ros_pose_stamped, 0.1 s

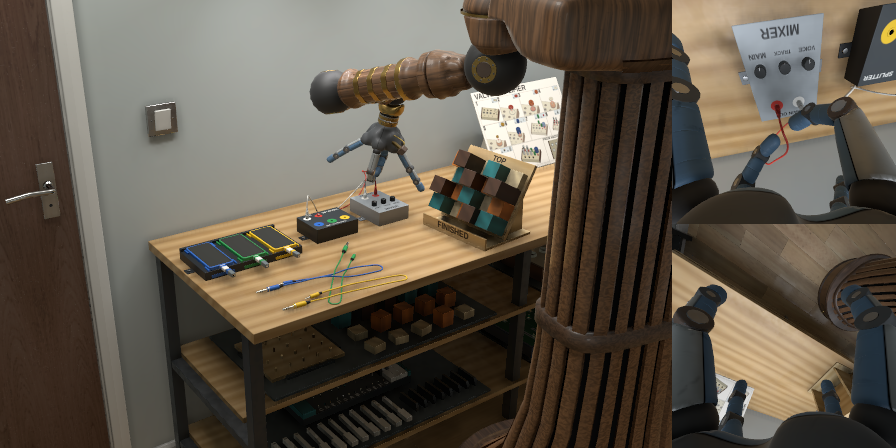R 411 -497 283, 0 0 -100, 0 100 0, 195, tips 0 -110 179, 109 0 179, 0 109 179, -109 0 179. L 771 196 99, 14 16 -98, -76 65 0, 24, tips 0 22 163, 146 0 157, 0 -22 163, -146 0 158. Base. Camera -1331 1165 938, 85 -34 -39, -38 -93 -1
right_pose: {position: {x: 0.4113, y: -0.4969, z: 0.2829}, orientation: {x: 0.000, y: -1.000, z: 0.000, w: 0.001}}
right_gripper: {position: 0.1954}
right_thumb: {thumb_x: 0.0000, thumb_y: -0.1096, thumb_z: 0.1789}
right_index: {index_x: 0.1095, index_y: 0.0000, index_z: 0.1790}
right_middle: {middle_x: 0.0000, middle_y: 0.1094, middle_z: 0.1790}
right_ring: {ring_x: -0.1094, ring_y: 0.0000, ring_z: 0.1790}
left_pose: {position: {x: 0.7705, y: 0.1957, z: 0.0989}, orientation: {x: -0.418, y: 0.902, z: 0.045, w: 0.100}}
left_gripper: {position: 0.0242}
left_thumb: {thumb_x: 0.0000, thumb_y: 0.0220, thumb_z: 0.1629}
left_index: {index_x: 0.1462, index_y: 0.0000, index_z: 0.1574}
left_middle: {middle_x: -0.0003, middle_y: -0.0218, middle_z: 0.1626}
left_ring: {ring_x: -0.1457, ring_y: -0.0004, ring_z: 0.1577}
base: {forward: 0.0000, left: 0.0000, turn_left: 0.000}

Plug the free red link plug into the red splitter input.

right_pose: {position: {x: 0.4115, y: -0.4968, z: 0.2828}, orientation: {x: 0.000, y: -1.000, z: 0.000, w: 0.001}}
right_index: {index_x: 0.1094, index_y: 0.0000, index_z: 0.1790}
left_pose: {position: {x: 0.7732, y: 0.2012, z: 0.1311}, orientation: {x: -0.387, y: 0.917, z: 0.039, w: 0.092}}
left_gripper: {position: 0.0244}
left_thumb: {thumb_x: 0.0000, thumb_y: 0.0220, thumb_z: 0.1630}
left_index: {index_x: 0.1461, index_y: 0.0000, index_z: 0.1575}
left_middle: {middle_x: -0.0002, middle_y: -0.0218, middle_z: 0.1626}
left_ring: {ring_x: -0.1456, ring_y: -0.0004, ring_z: 0.1578}
